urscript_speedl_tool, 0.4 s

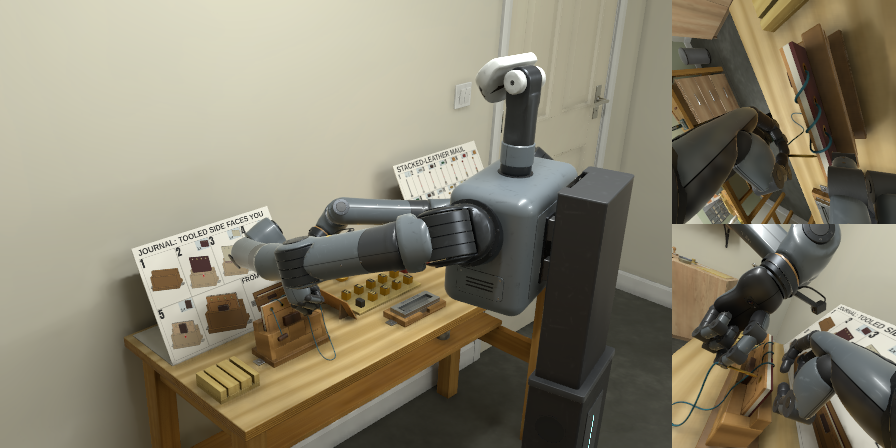R -99 926 1751, -11 92 -38, -87 -27 -40, 5, tips 17 31 108, 25 61 109, 6 44 75, -13 40 66. L -39 925 1685, 66 57 49, -9 -59 80, 0, tips 17 -40 107, 24 -51 109, 6 -44 68, -13 -42 60. Base. Camera 1058, 0 39 92, 100 -1 0

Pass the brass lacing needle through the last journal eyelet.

speedl(in_tool([0.002, 0.000, 0.031, 0.00, 0.00, 0.00]), a=5) # right
rq_move(241) # right
set_thumb([0.000, 0.000, 0.000]) # right
set_index([0.000, 0.000, 0.000]) # right
set_middle([0.000, 0.000, 0.000]) # right
set_ring([0.000, 0.000, 0.000]) # right
speedl(in_tool([0.049, 0.032, 0.001, 0.00, 0.00, 0.00]), a=5) # left
rq_move(255) # left
set_thumb([0.000, 0.000, 0.000]) # left
set_index([0.000, 0.000, 0.000]) # left
set_middle([0.000, 0.000, 0.000]) # left
set_ring([0.000, 0.000, 0.000]) # left
set_base([0.000, 0.000, 0.000])
